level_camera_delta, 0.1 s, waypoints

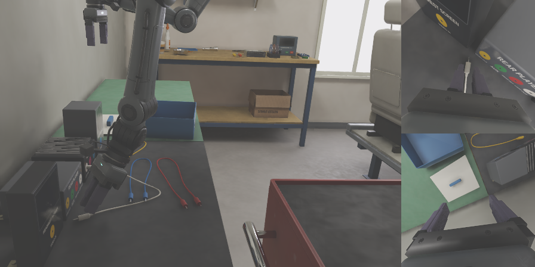R -394 136 1404, 0 100 0, -20 0 -98, 94. L -260 475 770, -45 84 -30, -56 0 83, 22. Base. Camera 511, 1 33 94, 100 -4 0

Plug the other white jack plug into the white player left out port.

L495514497500499500500 B500500500
